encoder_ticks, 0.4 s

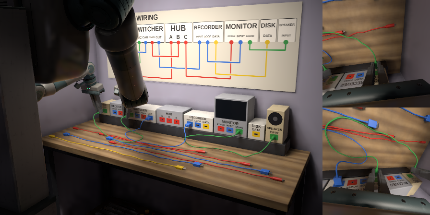R joints 40 -14 -35 61 15 -77 47, 708 153 86, 31 27 -91, 10 95 31, 10. L joints 34 23 -17 77 28 -89 5, 726 345 85, 28 -3 -96, 10 99 0, 10. Torso joints 923. Base. Camera -599 -724 515, 86 44 -24, 45 -89 -3
2505,1893,1645,2745,2214,1171,2581,10,2439,2308,1850,2923,2367,1038,2102,10,923,0,0,2048

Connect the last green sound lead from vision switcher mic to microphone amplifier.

2537,1885,1661,2679,2233,1200,2560,0,2475,2293,1839,2862,2360,1055,2086,0,923,0,0,2048
